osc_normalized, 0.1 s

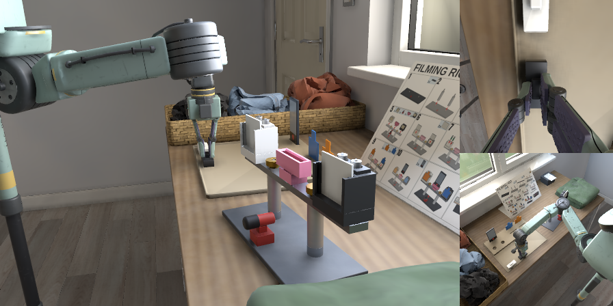R 608 204 42, 0 0 -100, 100 -5 0, 11. Base. Camera 464 -927 376, 17 94 -29, 98 -19 -5

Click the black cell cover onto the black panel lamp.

[0.004, -0.013, 0.062, 0.000, 0.000, 0.000, 0.99, 0.000, 0.000, 0.000]
